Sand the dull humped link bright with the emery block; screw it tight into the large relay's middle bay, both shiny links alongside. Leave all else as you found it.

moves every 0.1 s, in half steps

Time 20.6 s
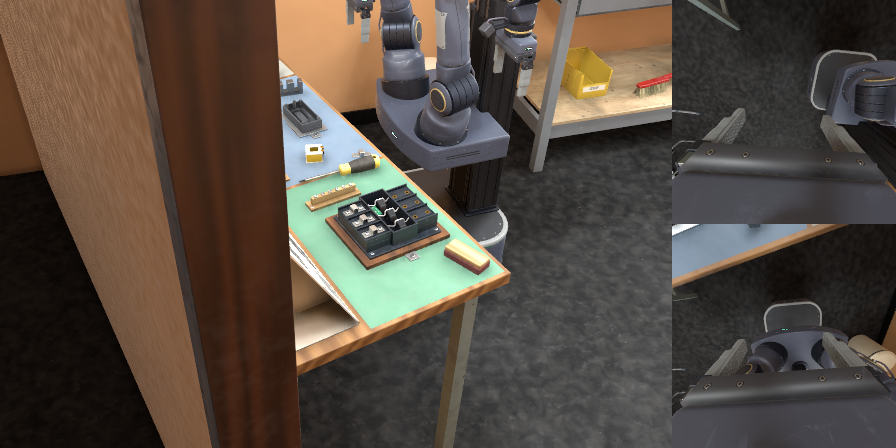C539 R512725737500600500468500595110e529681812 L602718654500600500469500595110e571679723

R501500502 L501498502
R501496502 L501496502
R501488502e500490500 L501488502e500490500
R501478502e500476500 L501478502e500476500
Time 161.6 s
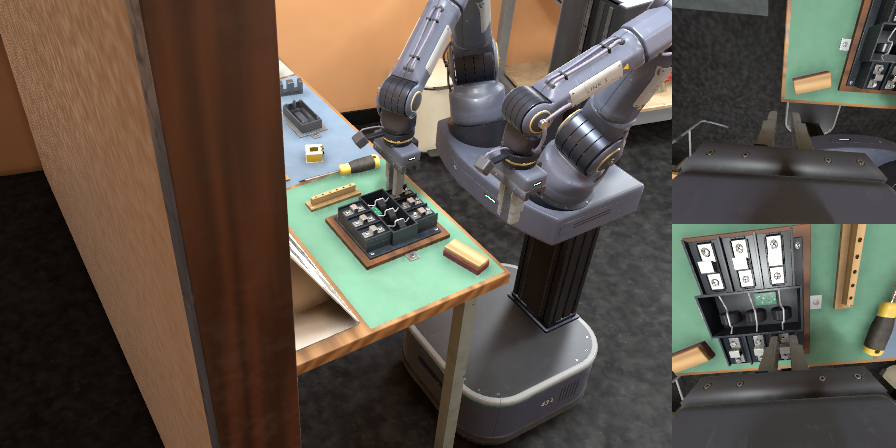C539 R529741579500600500451500587015e565637632 L580720529500600500452500588020e646631558

R481454533500502500507
R466464554502506499500
R454482574501508497520
R449494583500508496500
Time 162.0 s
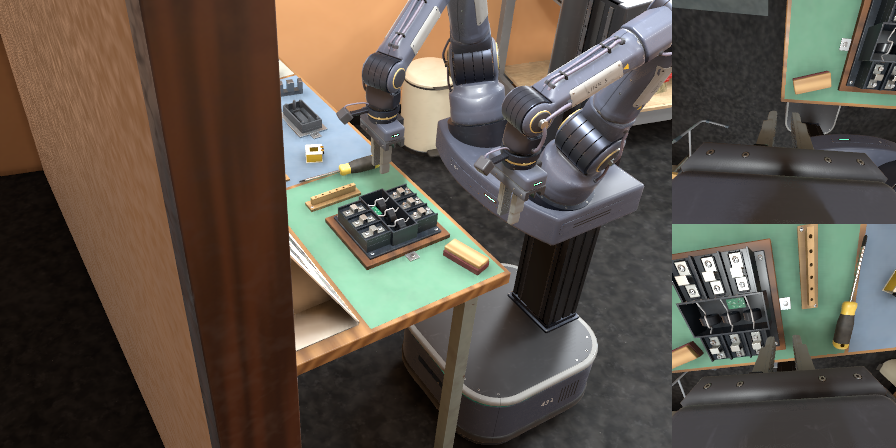C539 R521735592501600500455500589032e562633642 L580720529500600500452500588020e646631558

R447498583502510495521
R447498583503510497500
R448498581503510497500
R454500574503508497500
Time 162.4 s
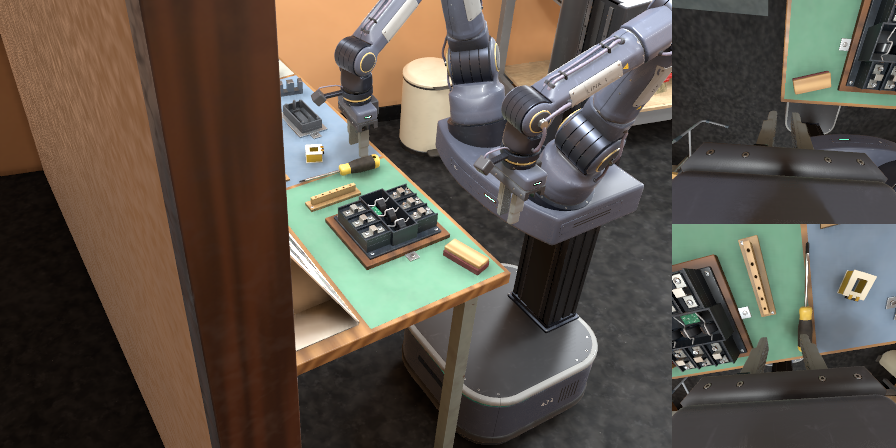C539 R509735610505600502462500592045e557632650 L580720529500600500452500588020e646631558

R459502566501506497500
R473508545502504499500
R485510527
R494506511
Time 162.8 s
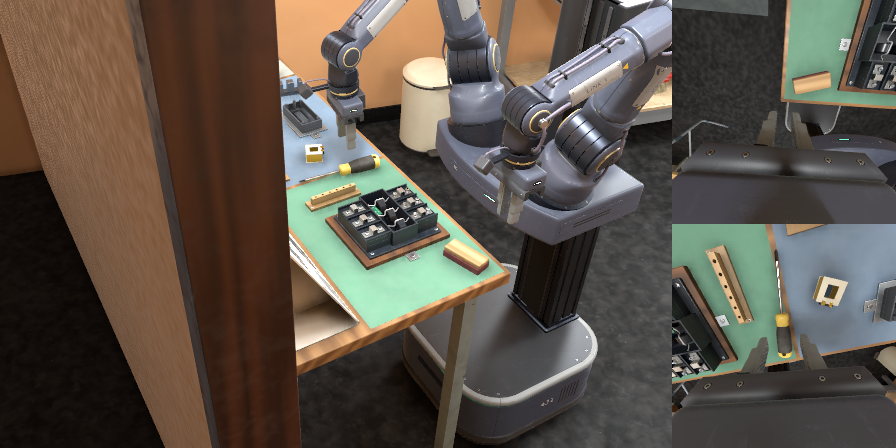C539 R504736618506600503464500593045e553633654 L580720529500600500452500588020e646631558

hold
hold
hold
hold
R502510499
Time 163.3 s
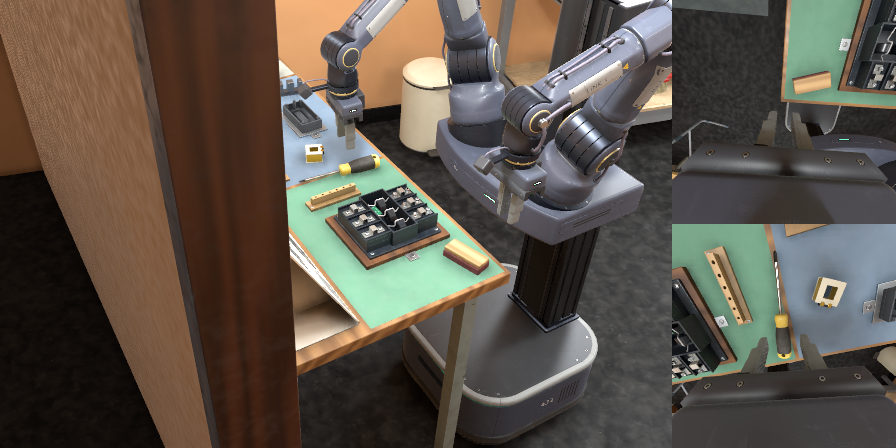C539 R503737618505600503464499593045e553633654 L580720529500600500452500588020e646631558

R502524499
R501540497e487512473
R503550497497502499500e483516468
R502544499e483514474
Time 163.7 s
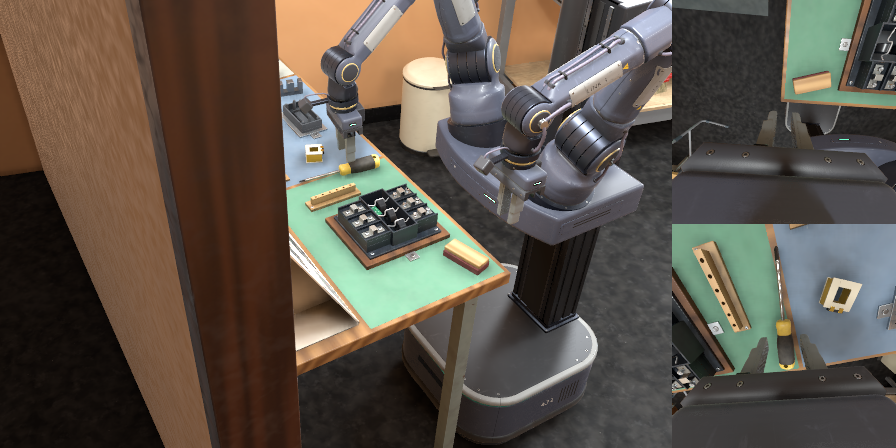C539 R504746617506600502465500594045e550635649 L580720529500600500452500588020e646631558

R501530502e488510485
R503514501e493504494
Re497502499
hold
hold
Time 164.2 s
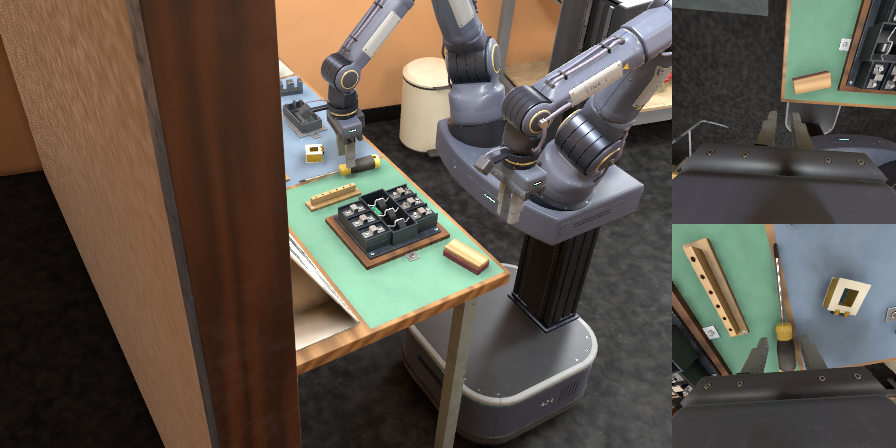C539 R504749617506600502465501594045e549637647 L580720529500600500452500588020e646631558

R501508502
R501518502
R501528502
R501532502
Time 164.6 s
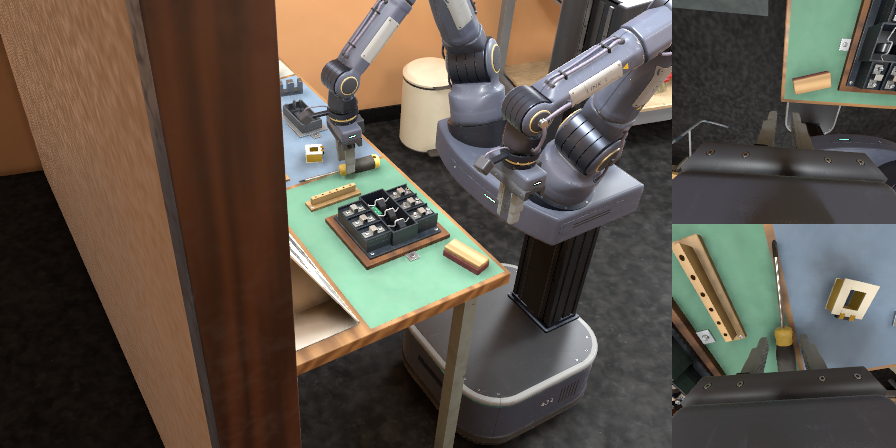C539 R504754617506600502465501594045e547638645 L580720529500600500452500588020e646631558

R503530501
R503522501
R501510502
hold
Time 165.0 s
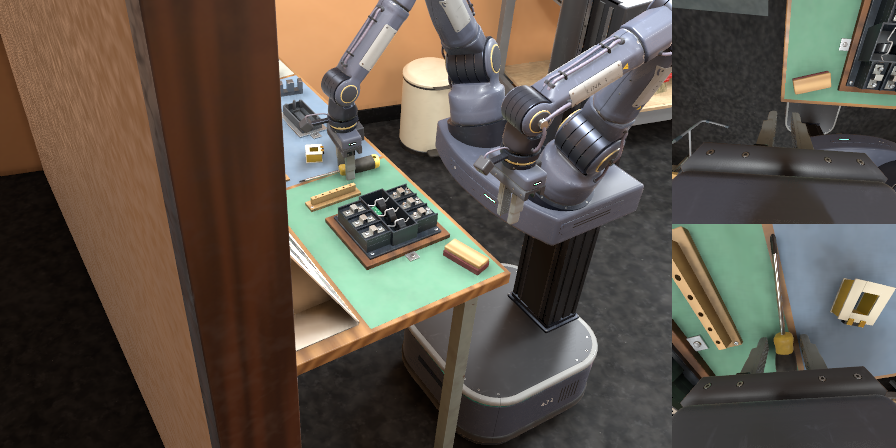C539 R504758617506600502465501594045e545640643 L580720529500600500452500588020e646631558

R501500502
R501500502500500500460
R501500502500500500460
R501498502500500500460
R503498501500500500461
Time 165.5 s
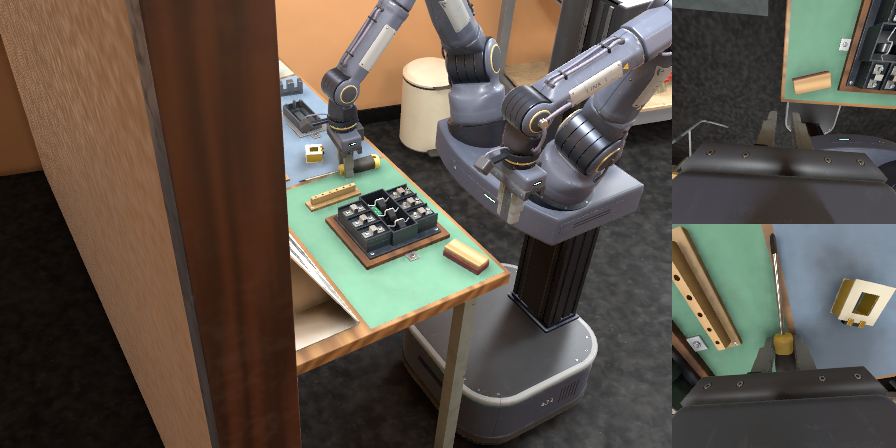C539 R504758617506600502465501594027e544640643 L580720529500600500452500588020e646631558

hold
hold
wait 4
R501486502 L495492510503500501500
R501468502 L487484522506500504500
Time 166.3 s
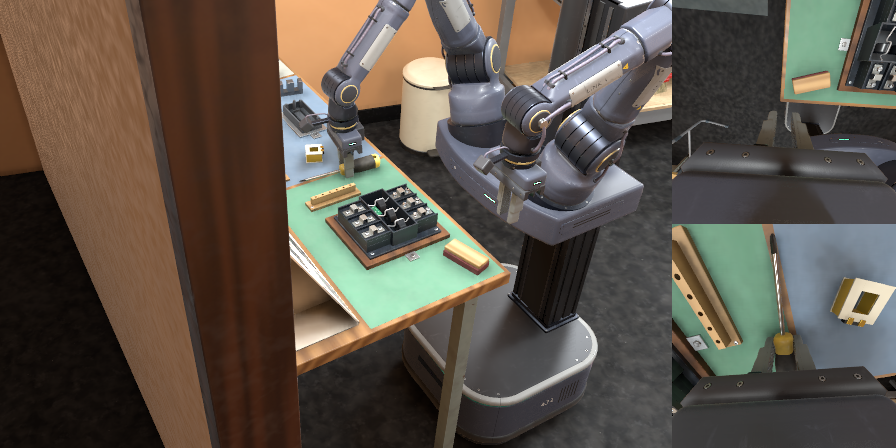C539 R504757617506600502465501594026e545640643 L579719530500600501452499588020e646631558

R501442502500502500500 L475472540512500508500
R503422501501508497500 L464462557520500512503
R504422500503518492500 L458456564527500513500
R506434500505528485500 L459454566530500516512
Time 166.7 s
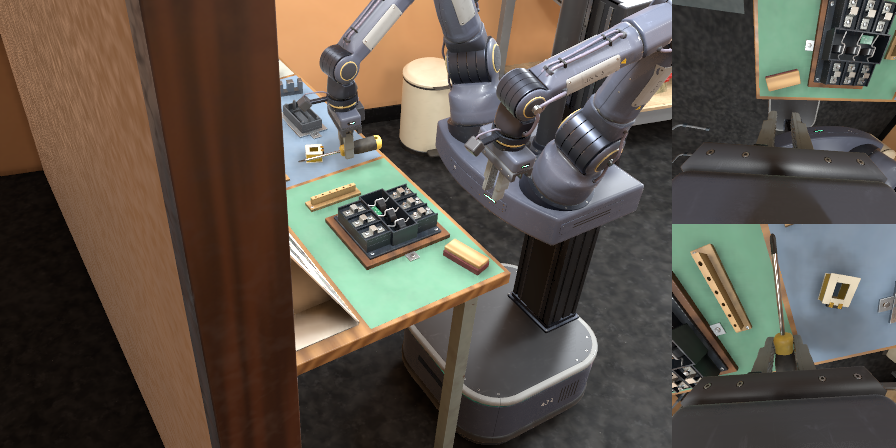C539 R504742617509600502471500596026e551635649 L572711541492599515453483586020e647631558

R509442496504532483500 L458454564531500518500
R515446494502532484500 L458454564531500518521
R520452492502532482500 L460456563530500516500
R523456489500532483500 L460454563530500516530
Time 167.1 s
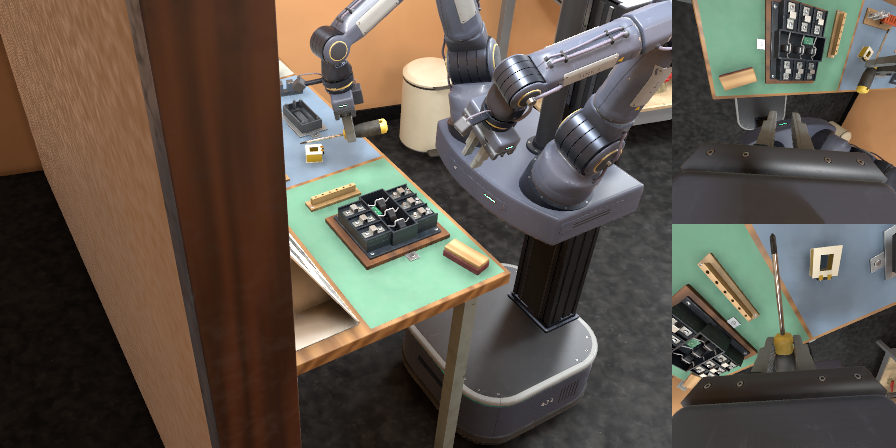C539 R507730616522598501496500600026e552634651 L563702554480591537456458579027e647631558

R526462485500532483500 L458452564531500518500
R529466482498532484500 L458452564531500518500
R531470481498534484500 L460452563527500515500
R532472479496534484500 L461454560522500513500
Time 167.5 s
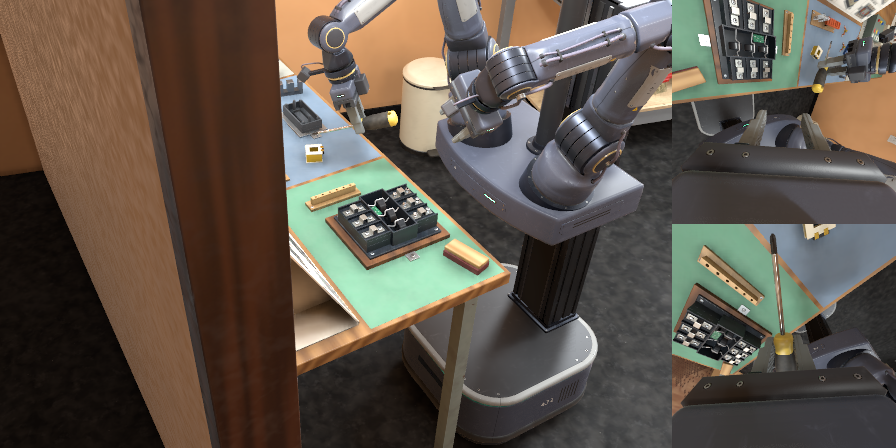C539 R513723612533594493521500598026e554633653 L553691568469577556463436568050e645631557

R532474479494532485500 L473466545516500509500
R534476478493532483500 L485478527511500506500
R535480475493532483500 L494490513
R535480473492532484500
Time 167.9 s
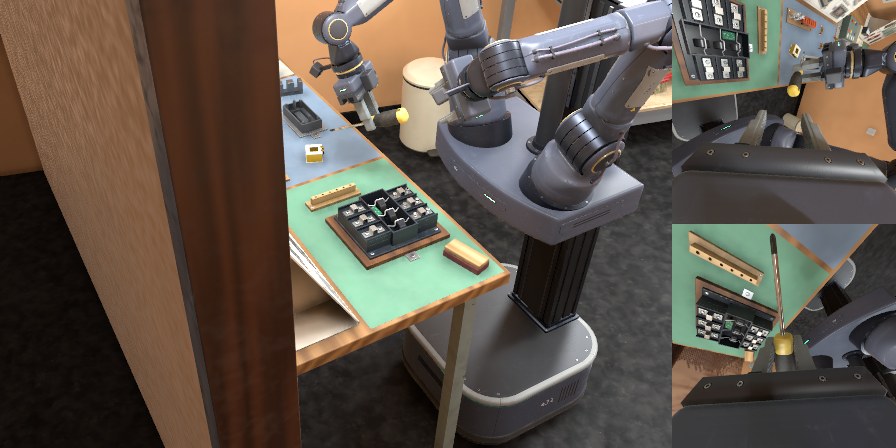C539 R520718606541589479545500589026e556632656 L549686575466571562466429562050e644631556

R535480473490532487500e517492517
R535480473490532487500
R537480473490532487500
R538478472489534487500
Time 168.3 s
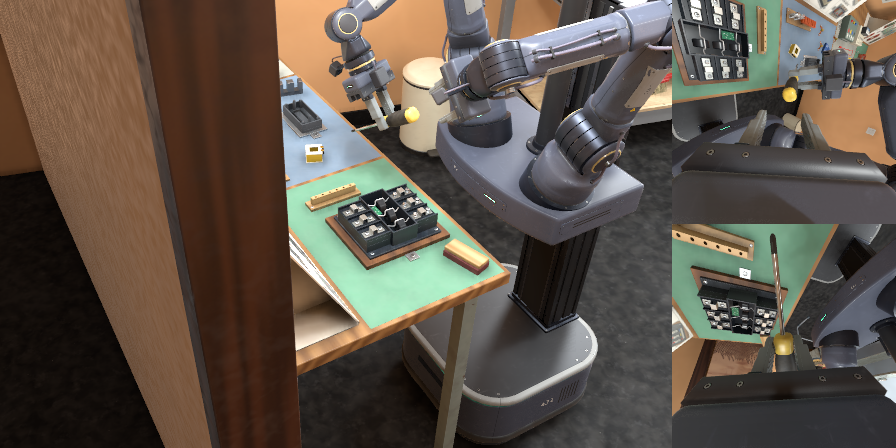C539 R528714600543582463566500576026e560630662 L549686575466570562466429562050e644631556

R538476472487532488500
R540476469487532490500
R540476469488530492500
R538476472488526492500
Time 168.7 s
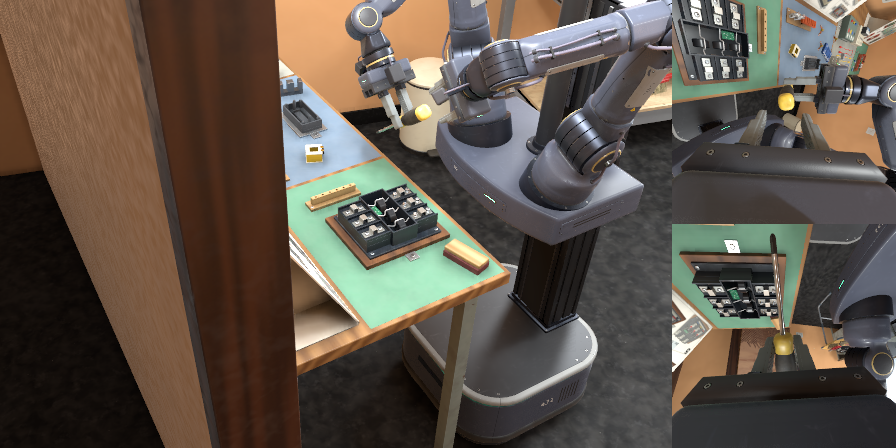C539 R536709593538575446582500557026e565628672 L549686575466570562466429562050e644631556

R530480477491520493500
R520488486494512496500
R510494494497506499500
hold
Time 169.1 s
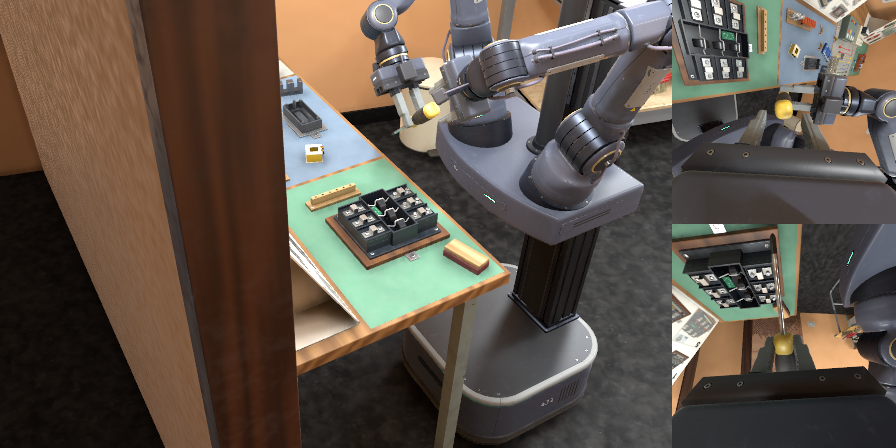C539 R541706589534571438588500548026e566628677 L549686575466570562466429562050e644631556

hold
hold
hold
L497506510
L494516517
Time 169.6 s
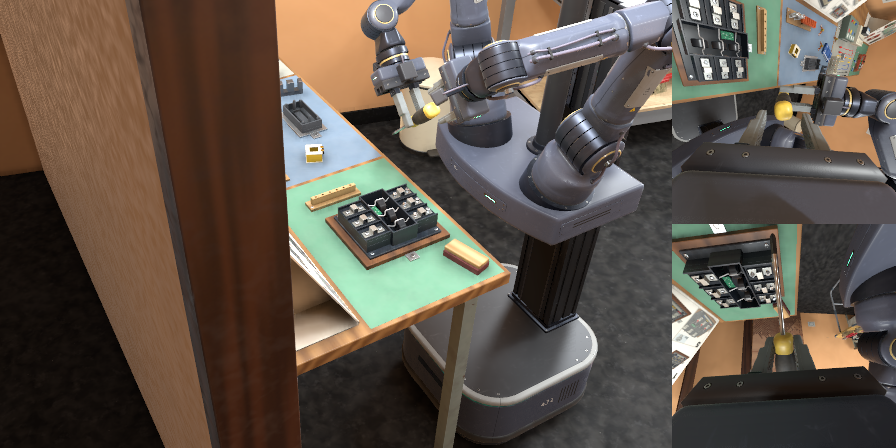C539 R541706589534571438588500548026e566628677 L548687576466570562466429562050e643631556

L486530529
L481544540
L479548545
L480546542
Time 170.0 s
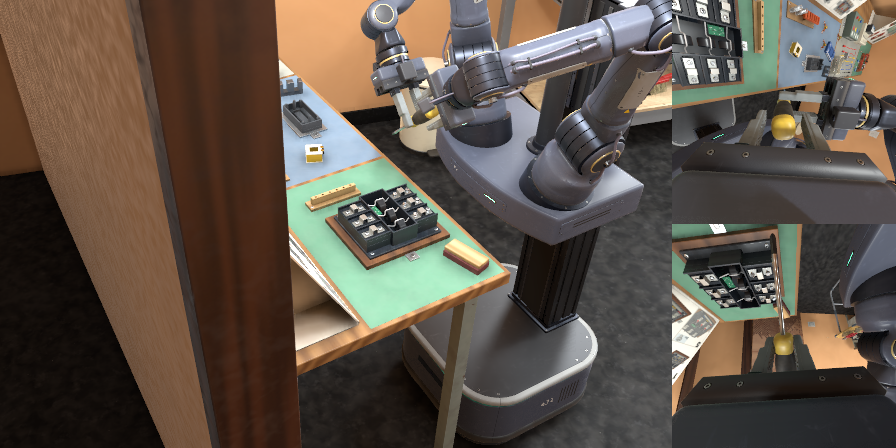C539 R541706589534571438588500548026e566628677 L543697584466570562466429562050e638632554

L485534532
L491522521
L498508512
R503498501 L501500504
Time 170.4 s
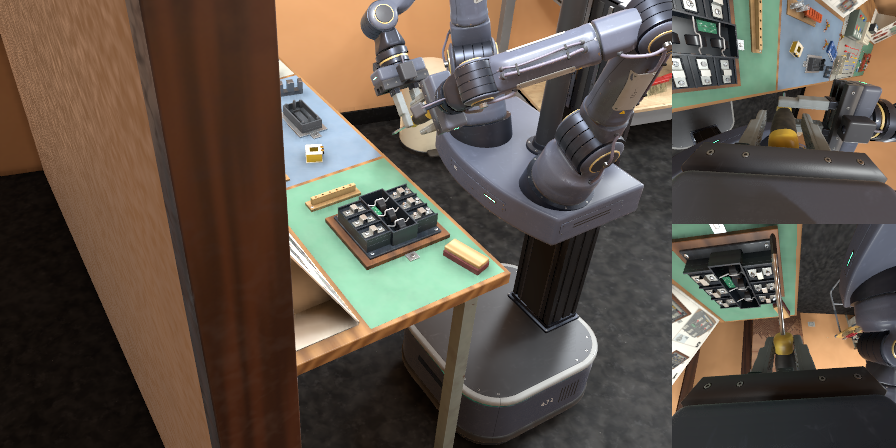C539 R541706589534571438588500548026e566628677 L541701588466570562466429562050e634632552

hold
L503500501500500500460
L503500501500500500460
L503498501500500500460
hold
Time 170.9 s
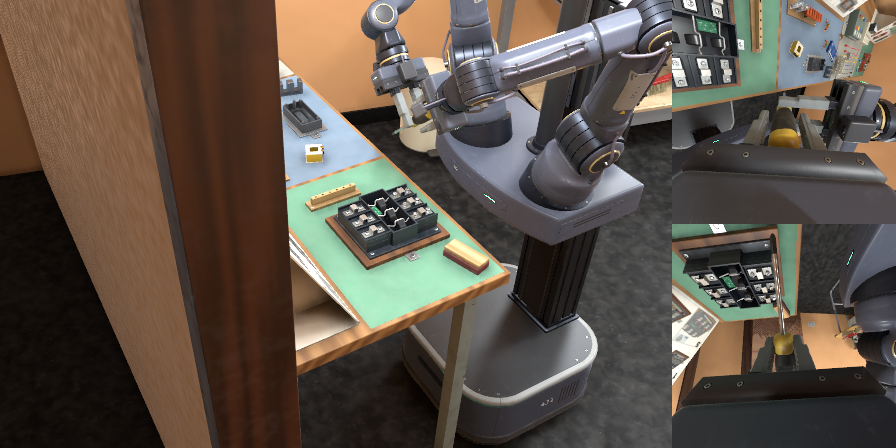C539 R541706589534571438588500548026e566628677 L541701588466570562466429562036e635632552

L501498502500500500460
L501500502500500500471
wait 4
R503498501500500500519
hold
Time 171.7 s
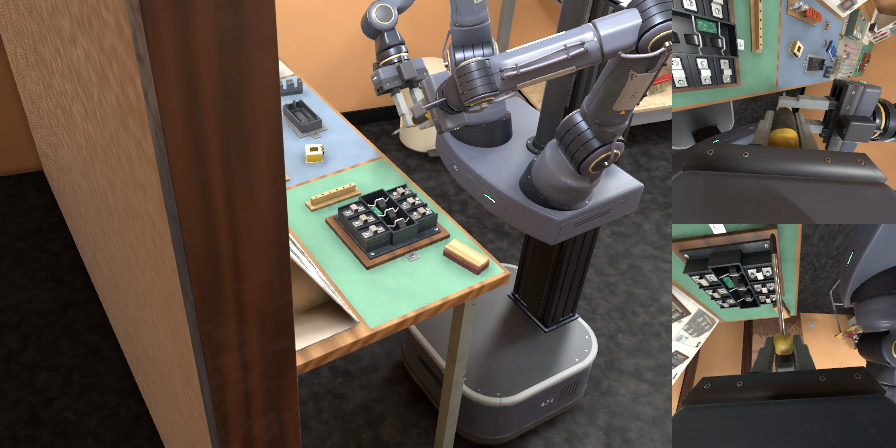C539 R541706589534571438588500548026e566628677 L541701588466570562466429562029e634632552

hold
hold
L503498501
hold
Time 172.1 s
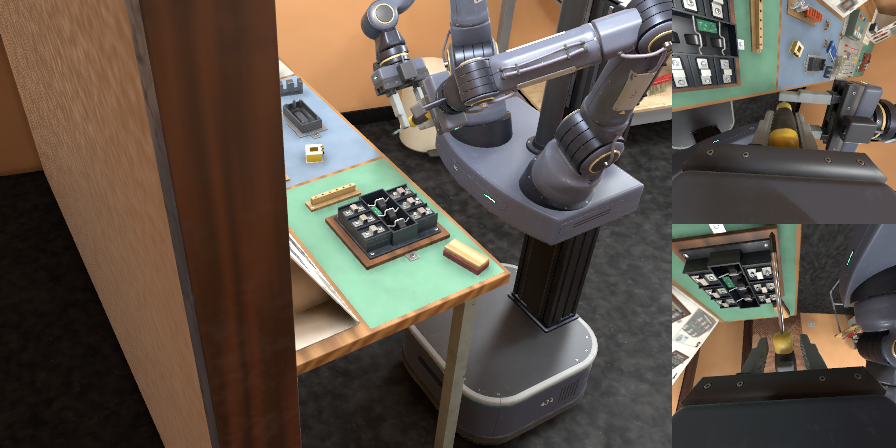C539 R541706589534571438588500548045e567628677 L541701588466571562466429562029e634632552

R498494505
R494486513
R489472526
R480454542
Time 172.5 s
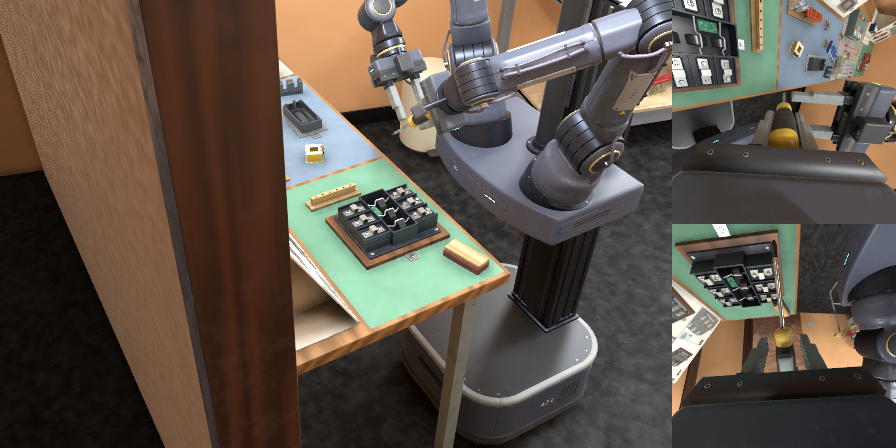C539 R539701593534571438588500548045e567628681 L541701588466570562466429562029e635632552

R475442551
R473440551
R476450544
R485466532
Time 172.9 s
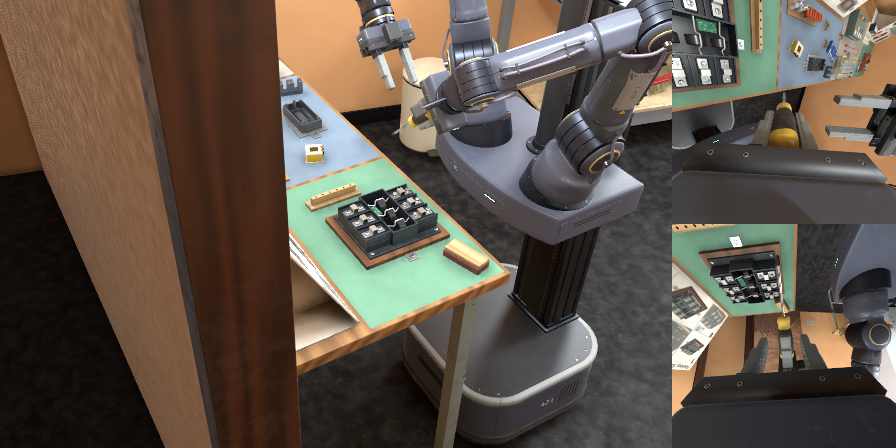C539 R533690603534571438588500548045e567631692 L541701588466571562466429562029e634632552

R494480517
hold
hold
hold
hold
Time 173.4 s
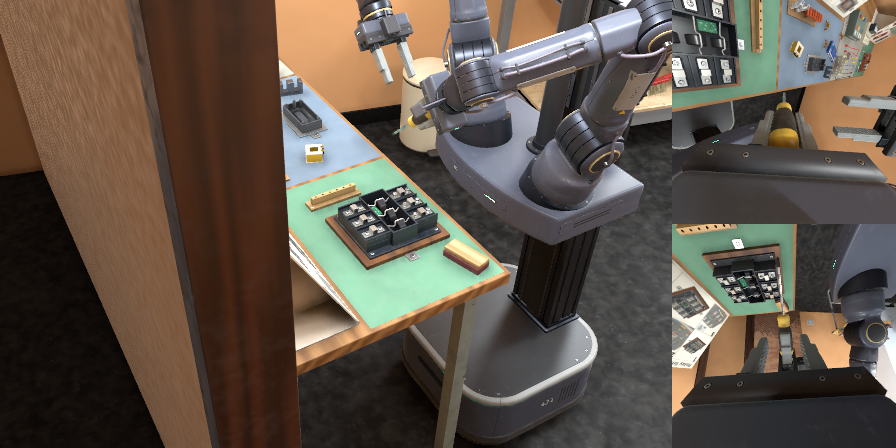C539 R532688604534571438588500548045e567631694 L541701588466571562466429562029e634632552

hold
hold
hold
R504500499
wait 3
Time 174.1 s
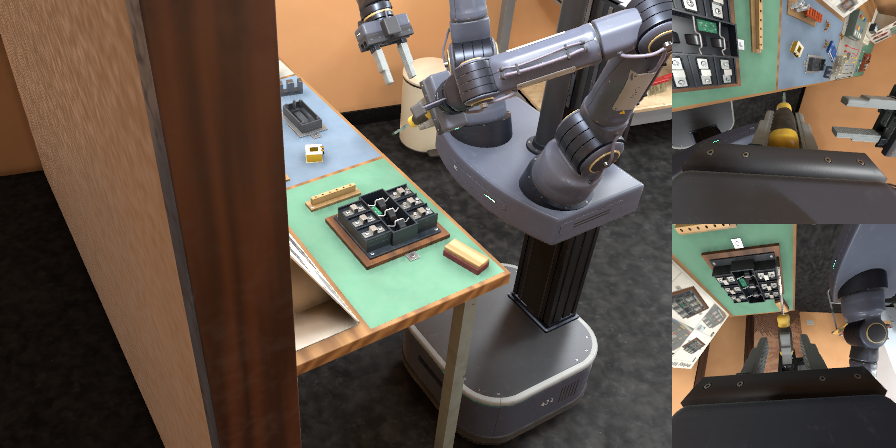C539 R532688604534571438588500548045e567631694 L541701588466571562466429562029e634632552

R499502509499496503500 L500496500496502500500
R496506517500492506500 L498496501493506498500
R492514529502484510500 L497494499488510498500
R489522537503476514500 L495492498482516498500
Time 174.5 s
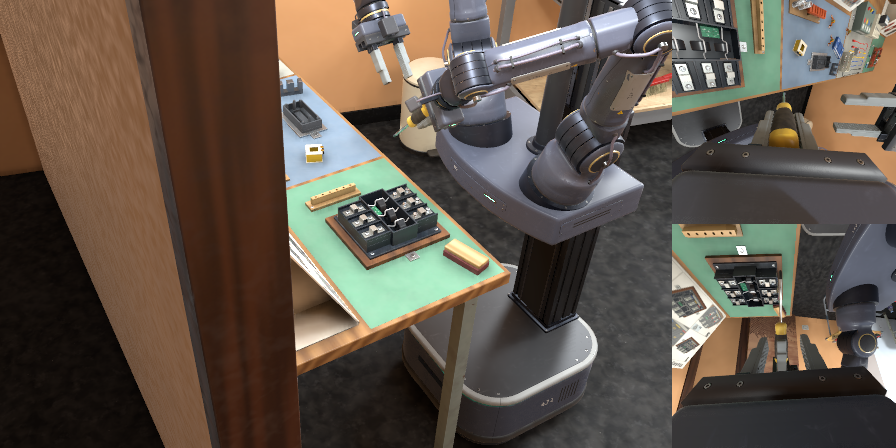C539 R531691609536573442583504556045e567631693 L541700588471575559469434569029e633632552

R488524541506472515500 L495492498477520496500
R488524541507470517500 L497492497475522497500
R488524539505468517500 L497492497473522498500
R489522537505468517500 L497492497473522498500
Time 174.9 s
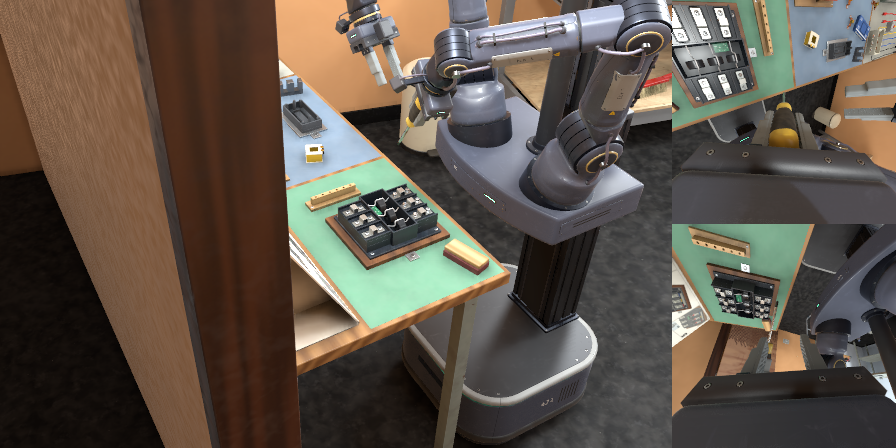C539 R527697617538580454566511574045e567630690 L539699587482586547481450585029e627632551

R489520537505468519500 L496494495473522496500
R489520537505468519500 L496494495474522495500
R488520535507470517500 L494498496475522497500
R488520535507470517500 L494504496475522497500
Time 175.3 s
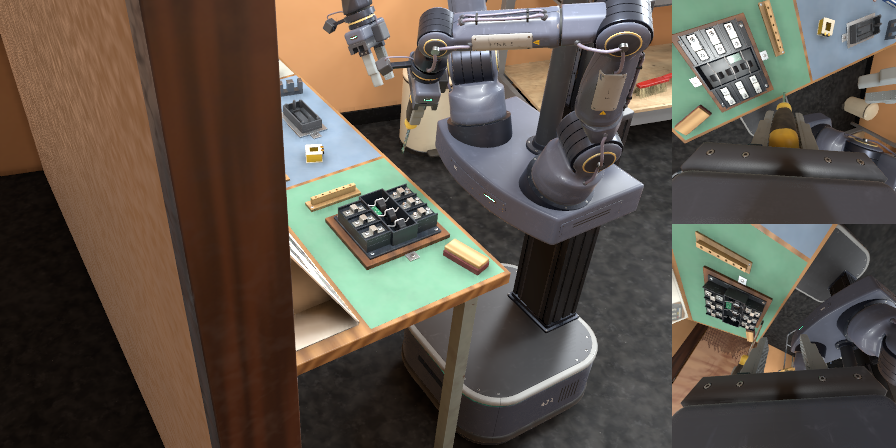C539 R524701625536587466545515588045e566630688 L538699585491595531495469595029e620632552

R488518535505468519500 L498510494473522498500
R487518533505468519500 L500512494473522498500
R489518532505468517500 L502514495473522496500
R487520533505468517500 L504514494473522496500
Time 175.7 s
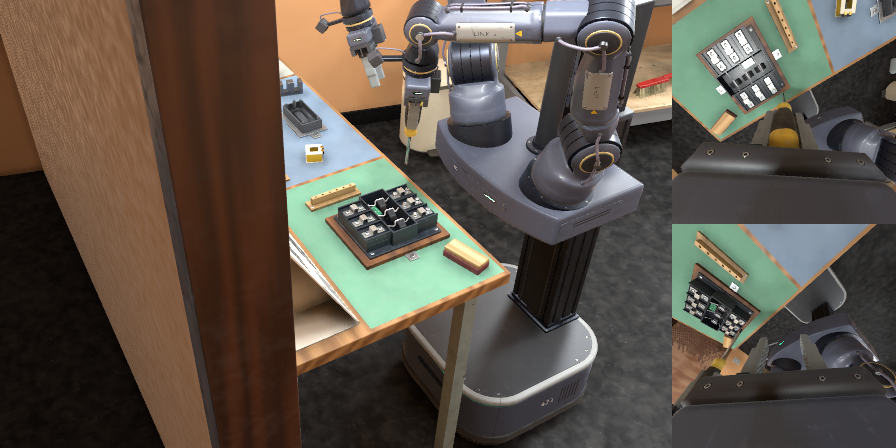C539 R521706632531592478520517597045e566630688 L537702584498599512511489599029e613633554

R487518533505468517500 L502516495477520496500
R487518533507468519500 L504520494480516497500
R485518534507470519500 L503524497488510498500
R487518533505470517500 L502522499
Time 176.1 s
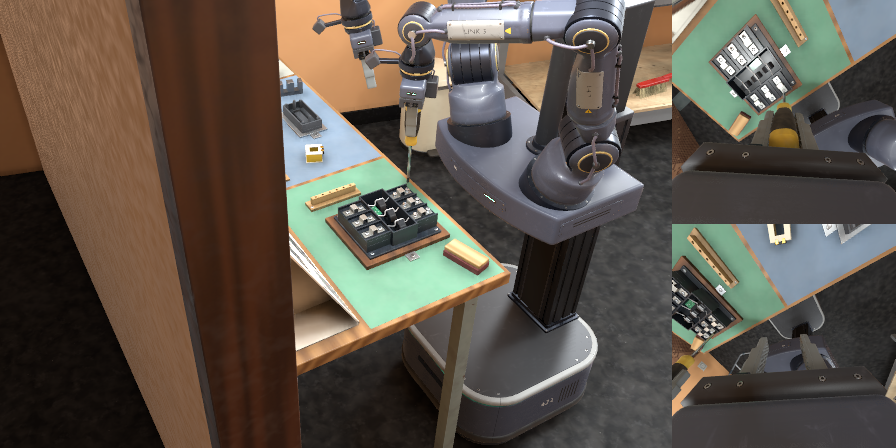C539 R518710640522597488494513599045e566630689 L537707583500600500521500598029e609633556

R486520536505468517500 L502514499
R484520536505468519500 L504504500
R482520537505468519500
R482520537505470517500
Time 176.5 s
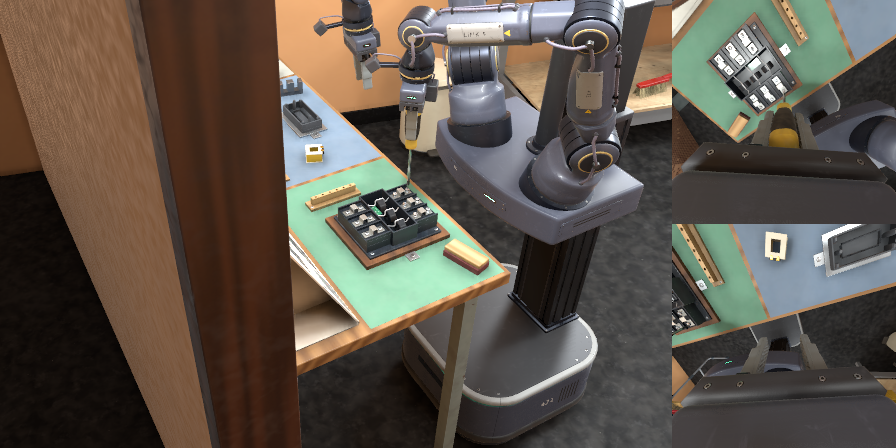C539 R514715648510599496468507595045e567631694 L538708583500600500521500598029e609633556

R483522539505470517500
R484520536504474516500
R488516529504482511500
R492510518503490507500
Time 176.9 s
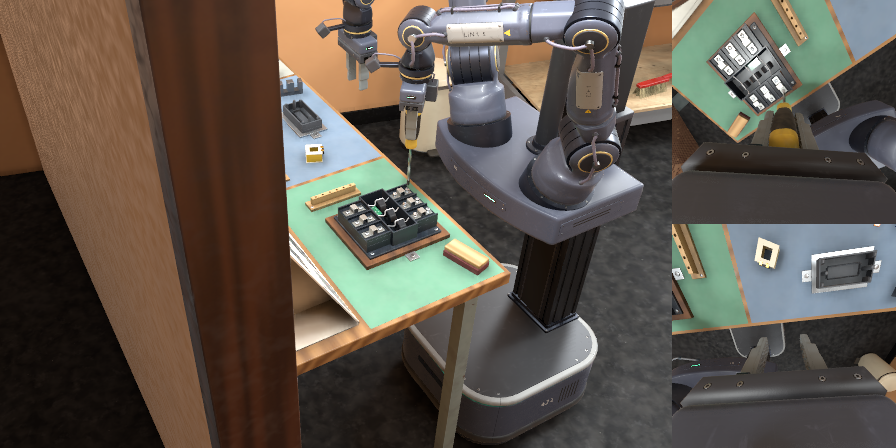C539 R510719655501600500452501588045e568632698 L538708583500600500521500598029e609633556

R497504510
hold
hold
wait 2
R504498499500498500500
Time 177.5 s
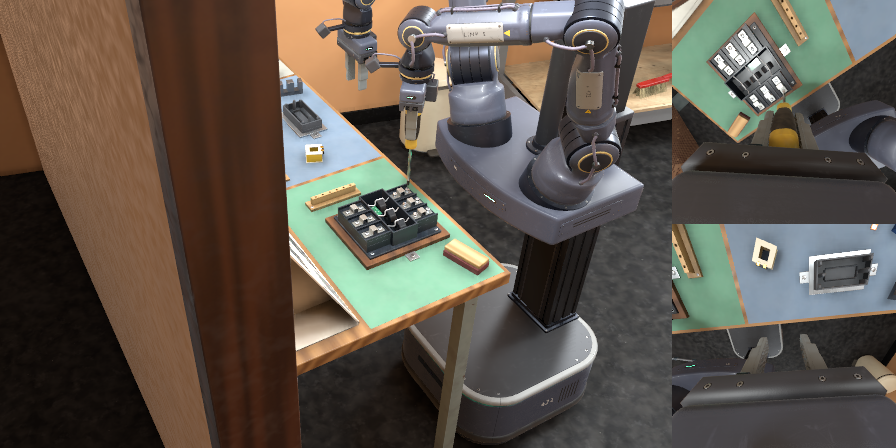C539 R510720656500600500452500587045e569633699 L538708583500600500521500598029e609633556

L503498497
R502498499500500500500
hold
hold
hold
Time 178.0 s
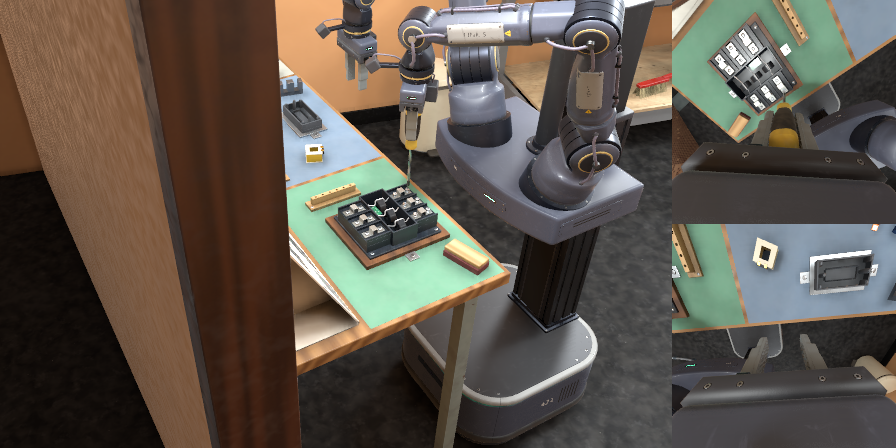C539 R510719655500600500451500587045e569632699 L538708583500600500521500598029e609633556

L503512501
L500522500501508502500
L500516500500544500500
L502506499500584500500
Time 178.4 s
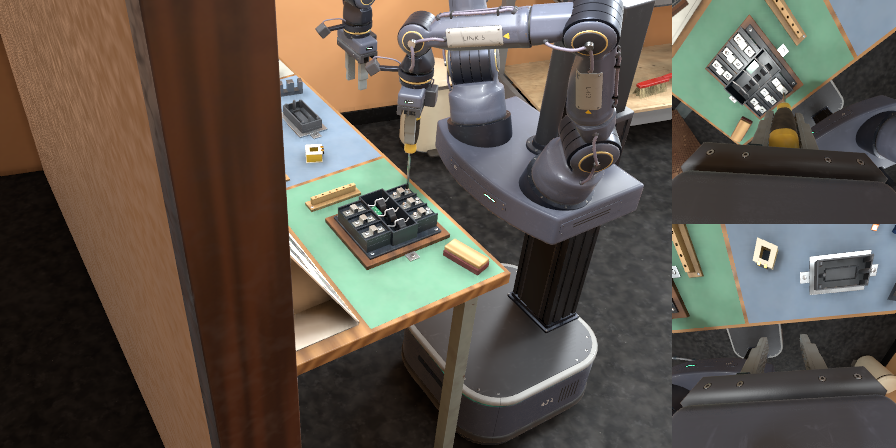C539 R510719656500600500451500587045e569632699 L537710583500600500534500594029e608634555

L502506499500604500500
L502506499500606500500
L502506499500608500500
L502506499500608500500
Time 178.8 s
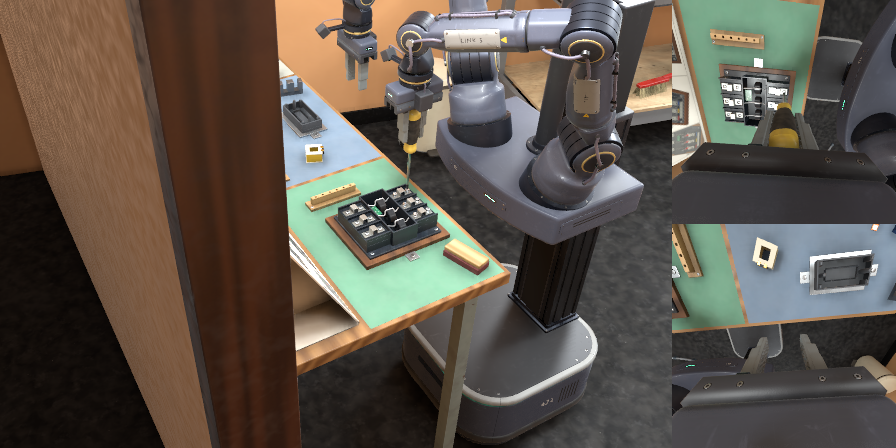C539 R510719656500600500451500587045e569632699 L537710583500600500592500540029e607636551

L502506499500606500500
L502506499500606500500
L503506501500606500500
L503506501500610500500e489516472
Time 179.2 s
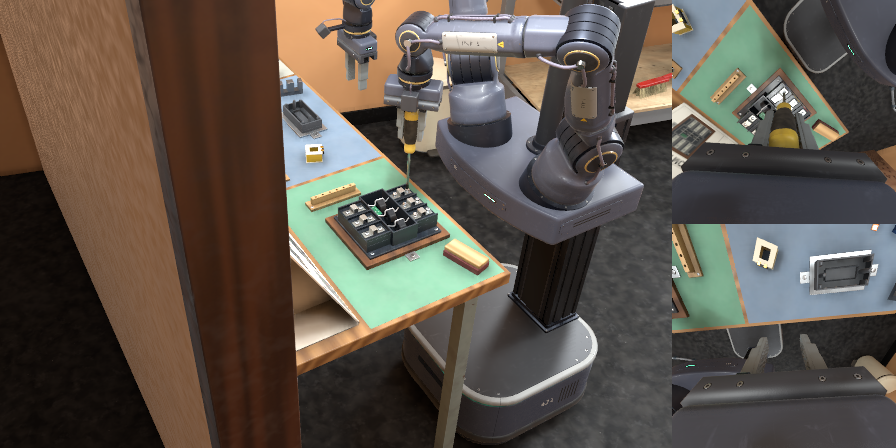C539 R510719656500600500451500587045e569632699 L537710583500600500593500463029e605638548

L503506501500610500500
L502504499500602500500
L504504499500564500500
hold
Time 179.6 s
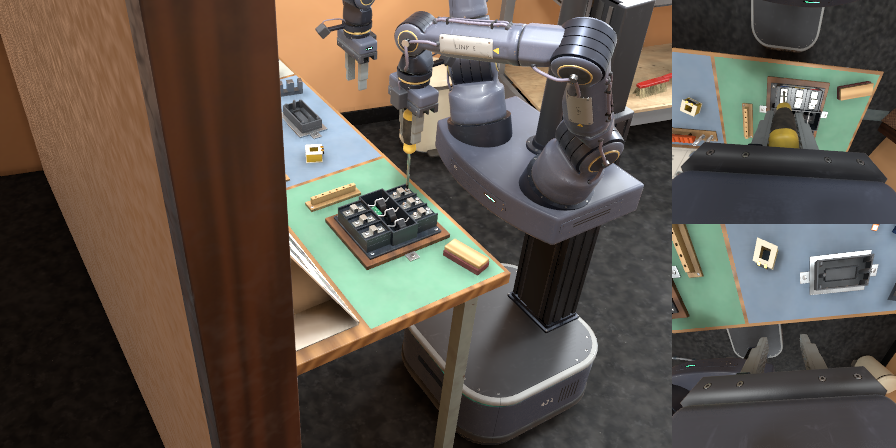C539 R510719655500600500451500587045e569632699 L537711583500600500548500413029e603641543

hold
L503504501500500500500
hold
L502496499
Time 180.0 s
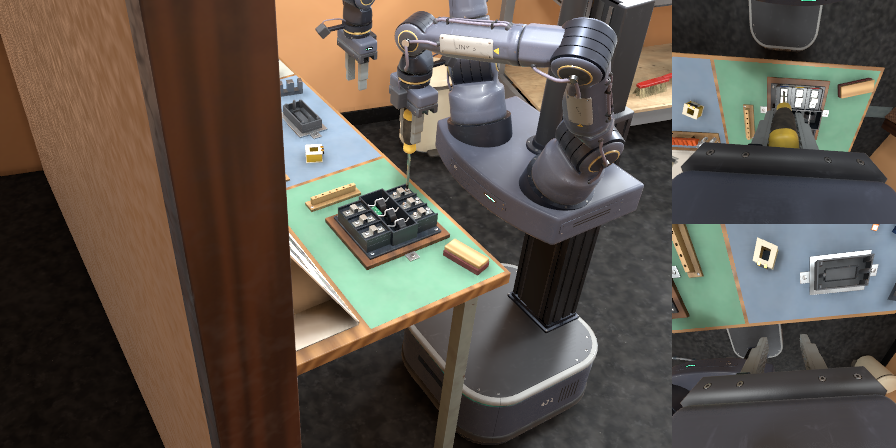C539 R510719655500600500451500587045e569632699 L537711583500600500547500412029e603641543

L504490499500492500500
L504490499501456502500
L504494500501418502500
L503496501500398500500
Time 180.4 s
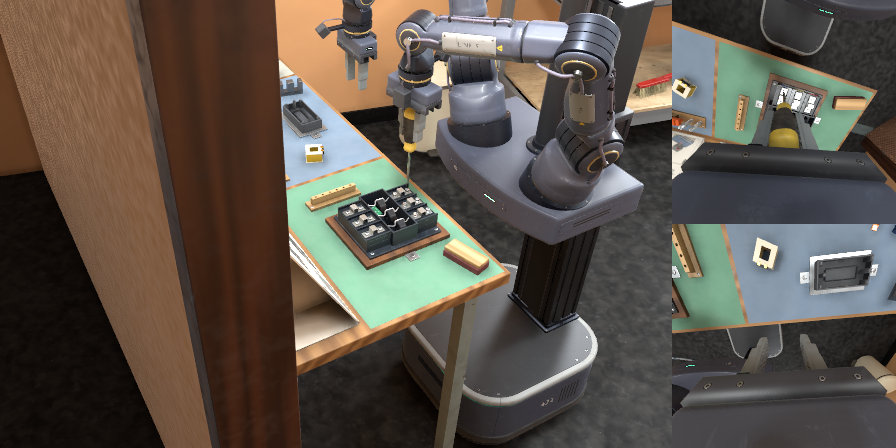C539 R510719655500600500451500587045e569632699 L537709583500600500573500432029e605639545

L502498499500396500500
L502498499500398500500
L504498500500396500500
L504498500500398500500
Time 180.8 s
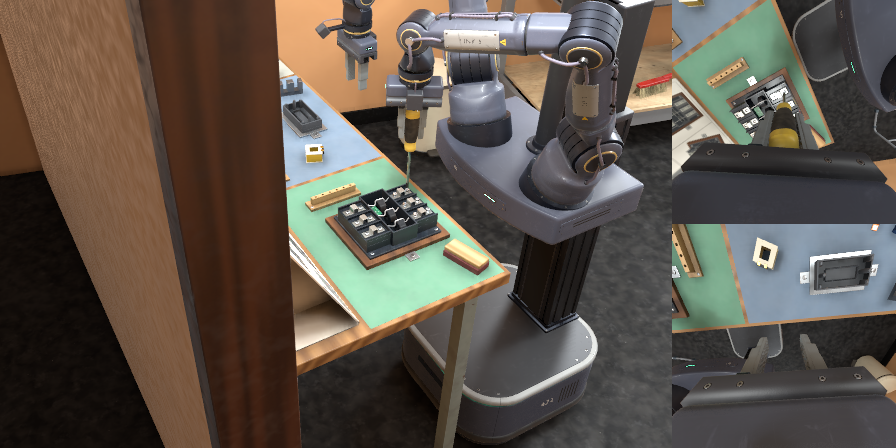C539 R510719655500600500451500587045e569632699 L537709583500600500600500505029e607636549

L504498499500398500500
L504498499500396500500
L503498501500396500500
L503498501500396500500
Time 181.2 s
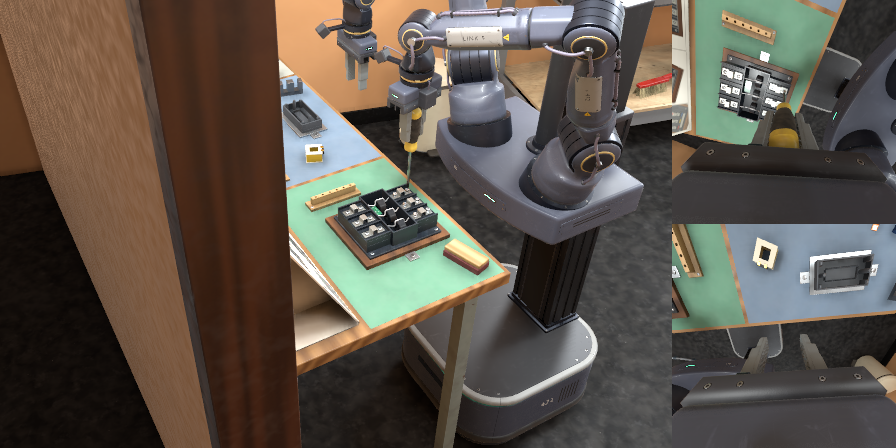C539 R510719655500600500451500587045e569632699 L537709583500600500566500575029e608634553

L503498501500396500500
L504498500500398500500
L504500500500398500500
L503500501500396500500
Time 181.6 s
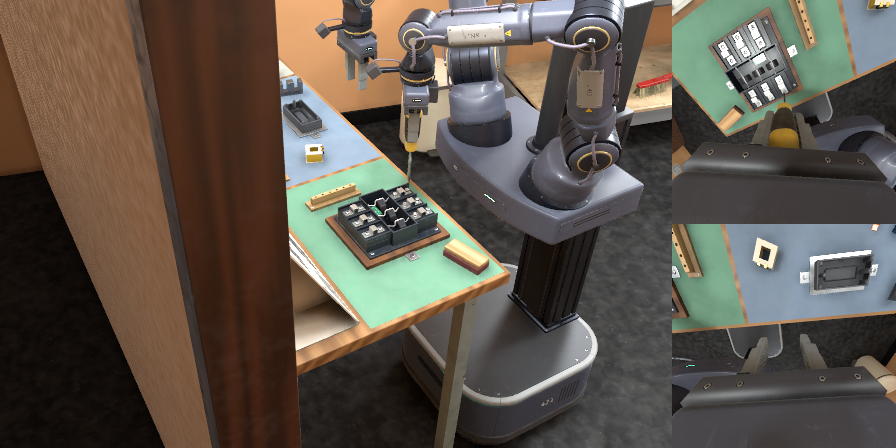C539 R510719655500600500451500587045e569632699 L538709583500600500493500600029e609633557

L503498501500396500500
L503498501500394500500
L501498502501396502500
L501498502501398502500
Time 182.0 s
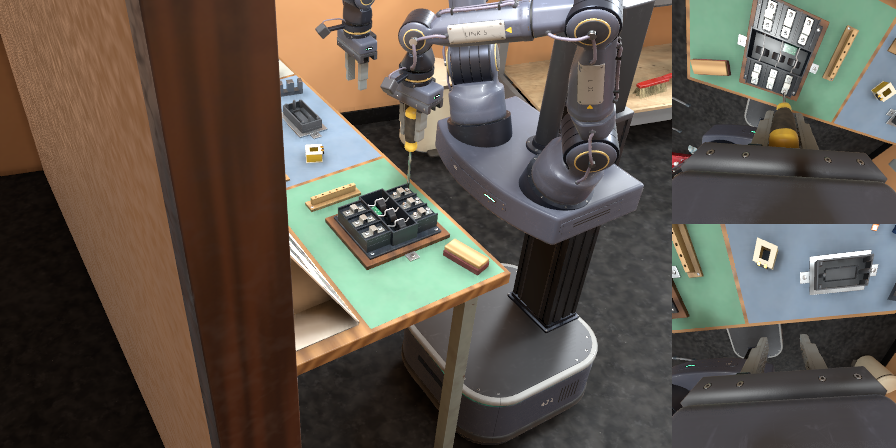C539 R510719656500600500451500587045e569632699 L538709583500600500424500565029e610631561

L503498501500394500500
L503498501500396500500
L502498499500396500500
L502498499500398500500
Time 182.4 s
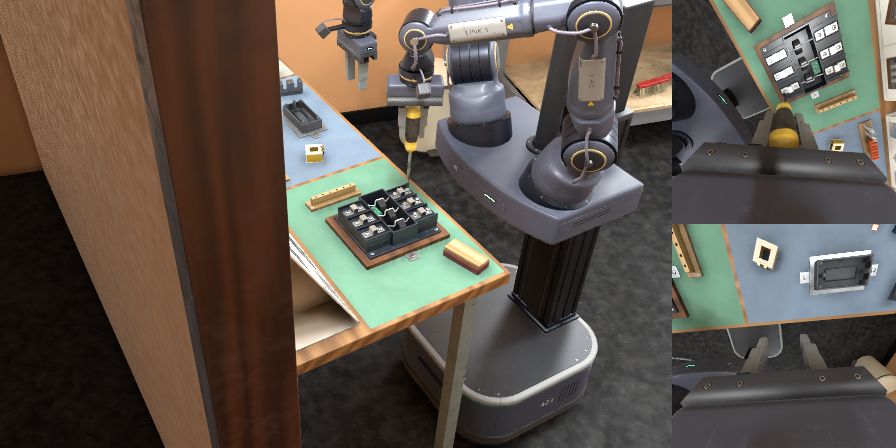C539 R510719656500600500451500587045e569632699 L537709583500600500400500491029e611630564

L500498500500402500500
L501498502500440500500
L503500501498480501500
L504500499
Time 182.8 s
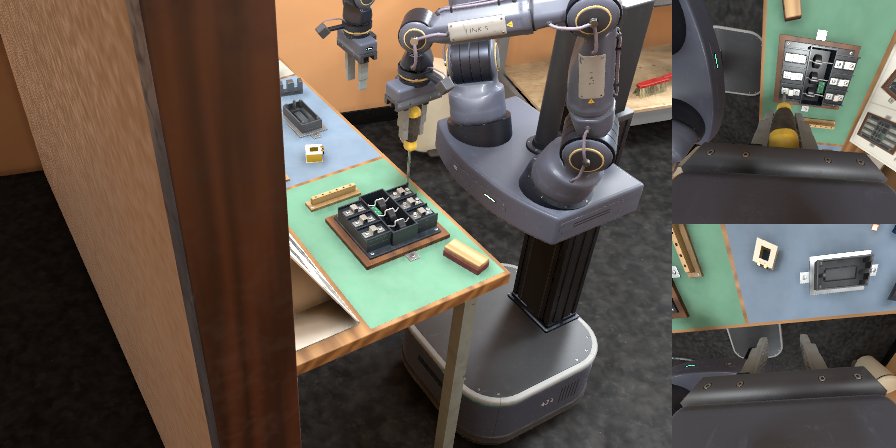C539 R510719656500600500451500587045e569632699 L537709584500600500415500447029e611630567

L504498499500500500500
hold
hold
L501498502
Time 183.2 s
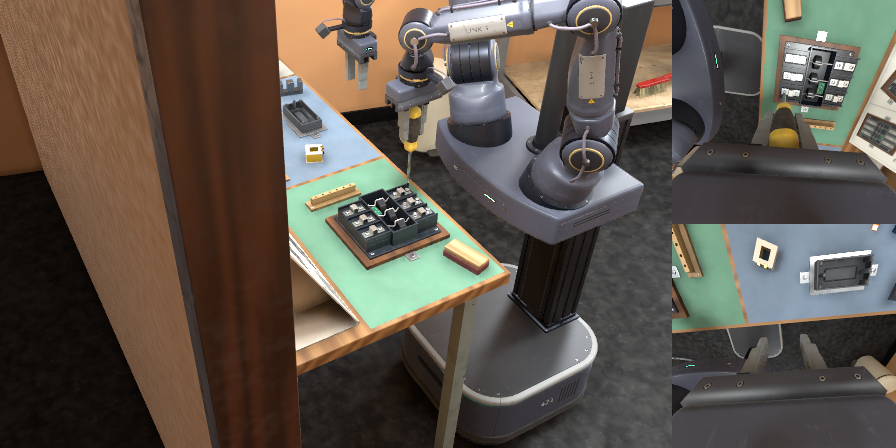C539 R510719656500600500451500587045e569632699 L537709583500600500415500447029e611630567

L499500503
L500506500
L502512499500506500500
L504508499500544500500
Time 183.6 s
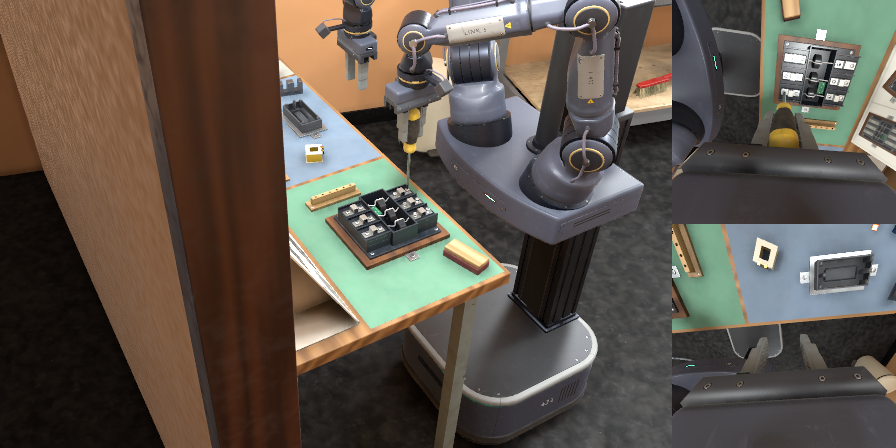C539 R510719655500600500451500587045e569632699 L537711584501600499412500452029e610630567

L503504501501584502500
L504504500503602501500e499508475
L504504499502604499500
L504504499502604499500
